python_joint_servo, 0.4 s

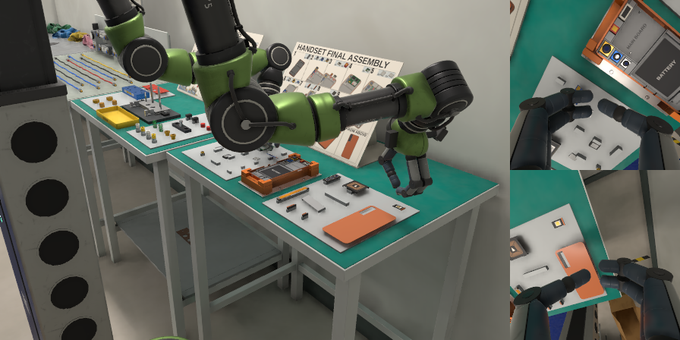R joints 26 7 92 40 -103 87, 484 -338 93, 0 0 -100, -26 -97 0, 10, tips 0 -14 129, 12 13 131, -12 13 131. L joints -12 12 77 27 -113 45, 494 83 44, 10 -2 -99, -87 -48 -8, 6, tips 0 12 130, 12 -11 130, -12 -10 130. Torso joints 735. Base. Camera -229 -817 527, 54 73 -43, 80 -60 -2
right.servo_j([0.449, 0.115, 1.604, 0.707, -1.803, 1.519])
right.gripper.move(0.010)
right.move_thumb(0.000, -0.014, 0.129)
right.move_index(0.012, 0.013, 0.131)
right.move_middle(-0.012, 0.013, 0.131)
left.servo_j([-0.214, 0.217, 1.345, 0.476, -1.971, 0.788])
left.gripper.move(0.006)
left.move_thumb(0.000, 0.012, 0.130)
left.move_index(0.012, -0.011, 0.130)
left.move_middle(-0.012, -0.010, 0.130)
torso.move(0.735)
base.move(0.000, 0.000, 0.000)

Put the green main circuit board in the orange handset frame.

right.servo_j([0.448, 0.116, 1.601, 0.706, -1.802, 1.519])
left.servo_j([-0.237, 0.157, 1.437, 0.072, -1.981, 0.112])
